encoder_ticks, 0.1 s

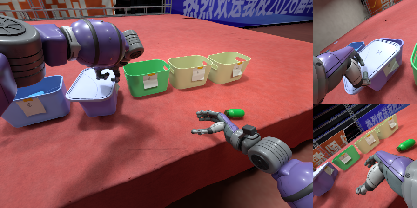R joints 60 44 -47 106 -137 24 -95, 571 -44 98, 16 91 -39, 98 -17 0, 80, tips 15 -1 124, 21 94 125, 4 94 125, -13 95 122. L joints 132 29 -117 63 66 -98 124, 651 351 176, 11 19 -98, 2 -98 -19, 11, tips 17 -28 106, 17 -65 107, 6 -43 74, -10 -41 66. Torso joints 387. Camera 183 21 477, 76 19 -63, 24 -97 0
2734,2548,1515,3253,491,2316,962,80,15,-1,124,21,94,125,4,94,125,-13,95,122,3553,2382,720,2760,2795,935,3453,11,17,-28,106,17,-65,107,6,-43,74,-10,-41,66,387

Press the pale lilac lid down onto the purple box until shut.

2734,2547,1516,3254,490,2318,962,80,15,-1,124,21,94,125,4,95,125,-13,95,122,3583,2440,697,2900,2753,935,3431,12,17,-28,106,18,-66,107,6,-43,74,-10,-41,66,387
